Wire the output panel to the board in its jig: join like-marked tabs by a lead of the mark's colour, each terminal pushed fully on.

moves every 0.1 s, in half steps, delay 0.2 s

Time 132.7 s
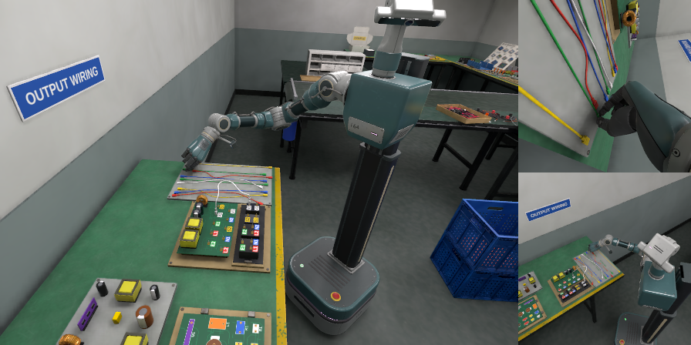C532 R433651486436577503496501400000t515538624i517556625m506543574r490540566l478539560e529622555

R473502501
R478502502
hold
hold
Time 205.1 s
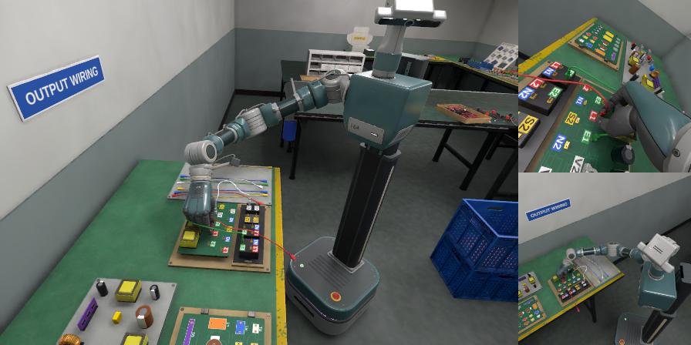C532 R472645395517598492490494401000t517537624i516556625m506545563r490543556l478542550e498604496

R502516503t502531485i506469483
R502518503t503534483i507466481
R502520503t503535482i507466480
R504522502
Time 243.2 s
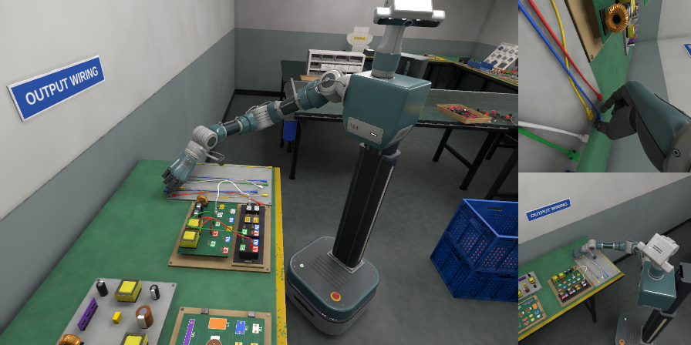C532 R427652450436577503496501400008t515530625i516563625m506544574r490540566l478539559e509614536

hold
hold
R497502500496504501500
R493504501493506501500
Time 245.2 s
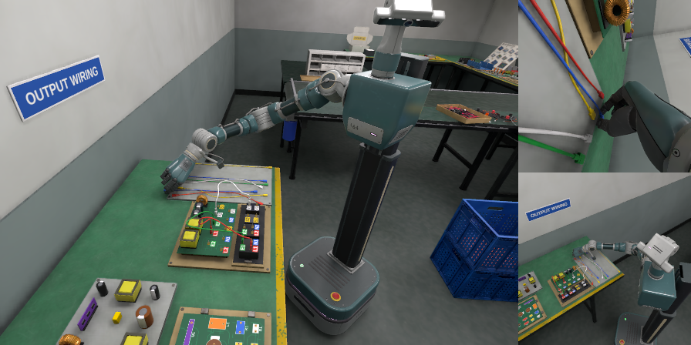C532 R425653451436577502492496400000t515535625i516558626m506544574r490540566l478539559e510616535

Rt501510497m500500497r500500497
R504496499t501511497i502489497m500500497r500500497l500500498
R504488499503498500500t501513496i502487496m500500497r500500497l500500498
R506474498506494498500t501514496i502486495m500500497r500500497l500500498
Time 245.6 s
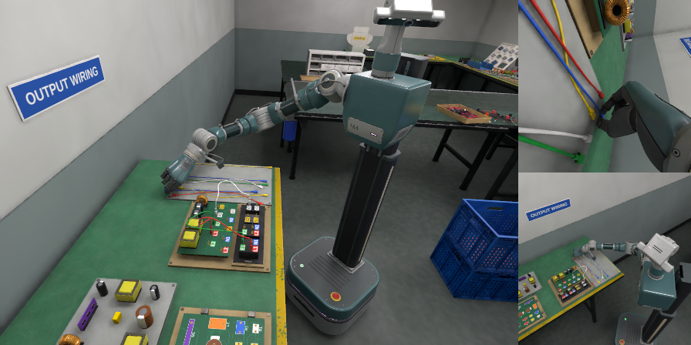C532 R425653451436577502492496400000t515536624i516557625m506544570r490540562l479540556e510616535

R519452498506494495500m500500497l500501498
R534434499504496492500t502514495m500500497r500501497l500501498
R549416498501498489500
R558408496502500486500m500500497l500501498
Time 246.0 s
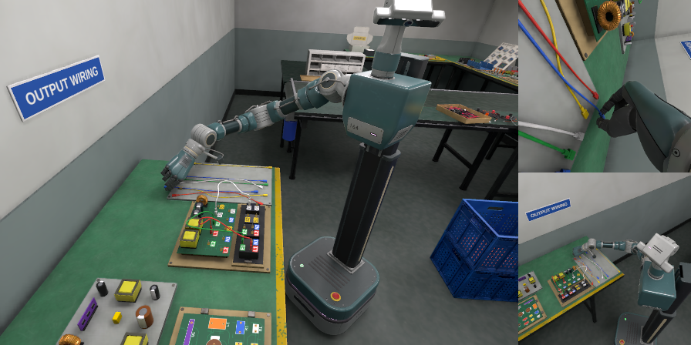C532 R428646450438578503495500400000t514536624i516557625m506544567r490540559l479541553e508612537

R559404495501500484500r500501499
R559406495499500483500
R560404496499500483500
R560404496499500486500m500501499r499501499
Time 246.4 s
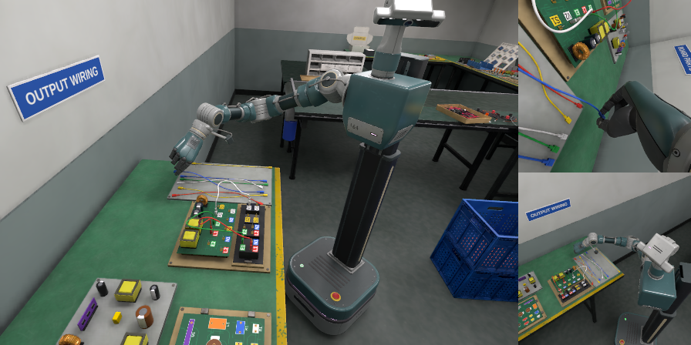C532 R439627450445584503496500400000t514537624i516557625m506544564r490541557l478542551e505605540

R559404498499500486500
R559406495501500484500
R559406495501500484500
R559406495501500484500
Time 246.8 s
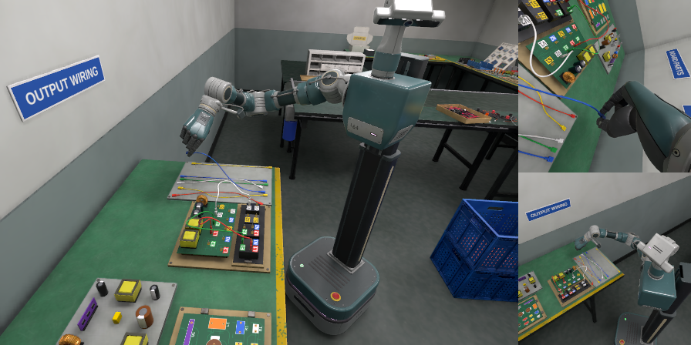C532 R452607449455589502496500400000t514537624i516557625m506545563r490542556l478542551e501598538

R560406496501500484500
R562406495499500486500
R569412495499500486500
R575418492499500486500
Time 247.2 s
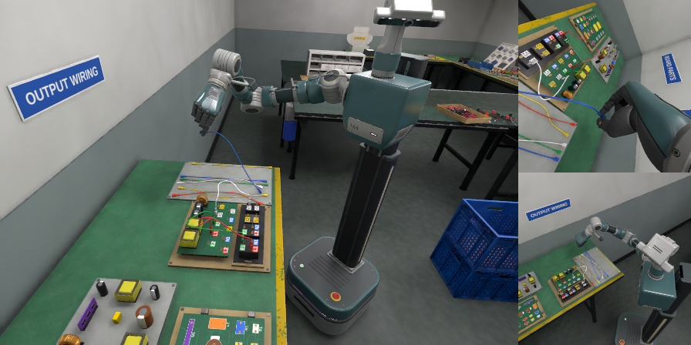C532 R465588448465594502496501400000t514537624i516557625m506545563r490542556l478542551e496591531

R585428490499500486500e484452472
R593440486500500487500e487442490
R599452487501500489500e490442497
R603462483499500488500e493446488
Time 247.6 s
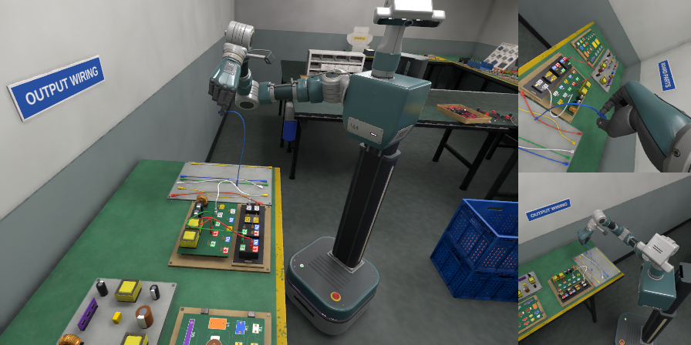C532 R482571446475597501496500400000t514537624i516557625m506545563r490542556l478542551e492581525

R604472475500500490500e492456476
R601480464500500490500e491456466
R594486448500500490500
R583488431499500493500e493470422
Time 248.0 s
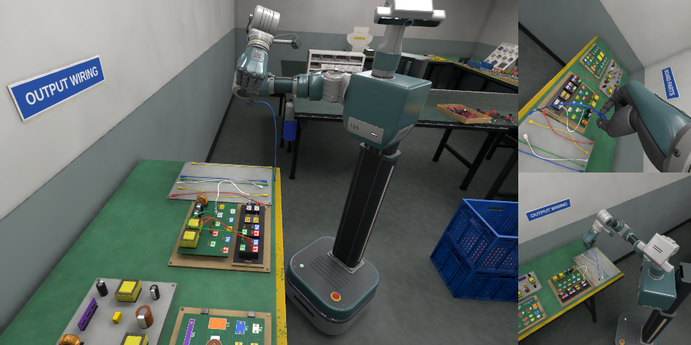C532 R503564442482598501496501400000t514537624i516557625m506545563r490542556l478542551e491570519

R567494413499500493500e497476411
R552498404
R537502398499500496500
R526504394498500497500
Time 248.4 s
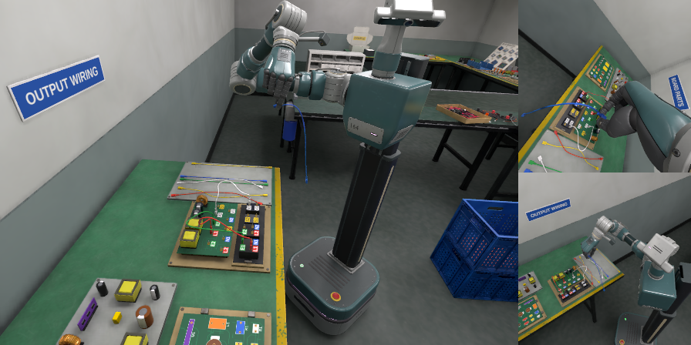C532 R519562426487599502495501400000t514537624i516557625m506545563r490542556l478542551e490564500

R521512393498500497500
R519520397498500497500
R517540408496502495500
R514564421495502494500
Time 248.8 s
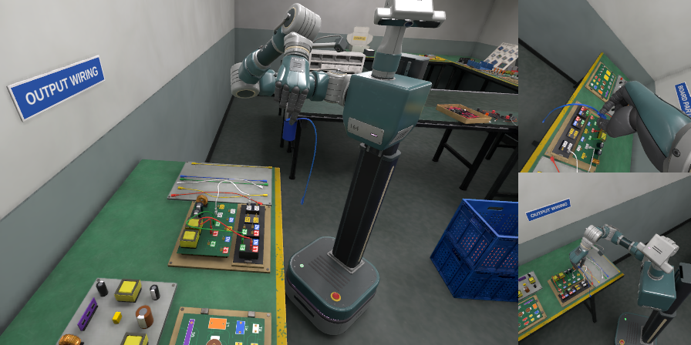C532 R524564403490600501495501400000t514537624i516557625m506545563r490542556l478542551e494563481

R510586444495504494500
R506600465494506492500
R503608485494506492500e501590517
R498610497494506492500
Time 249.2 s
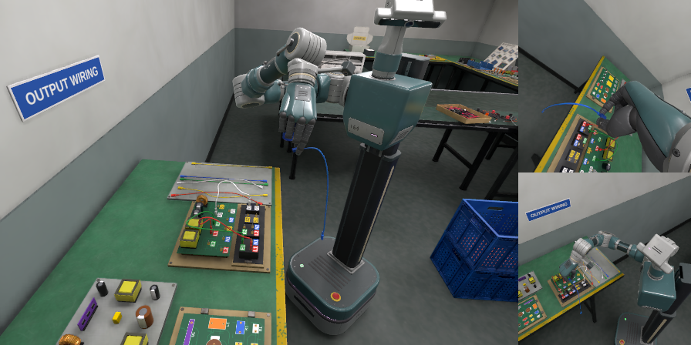C532 R527579388495600499493499400000t514537624i516557625m506545563r490542556l478542551e496573476

R487606500494506489500
R472602499495506486500
R446590496494506482500
R424574496496504478500
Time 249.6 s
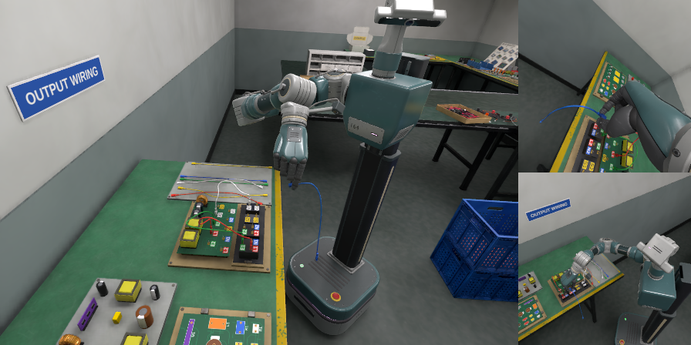C532 R525602387502600495488496401000t514537624i516557625m506545563r490542556l478542551e496591483

R409560497497502477500
R403552499496502478500
R410558504497502480500
R418566508498500484500
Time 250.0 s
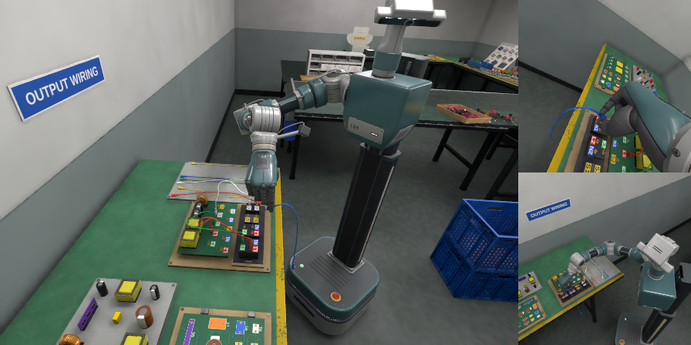C532 R508618386518598493485495401000t514537624i516557625m506545563r490542556l478542551e497600492

R432574510499500488500
R445570510500500490500
R469544506
R491514502499500498500
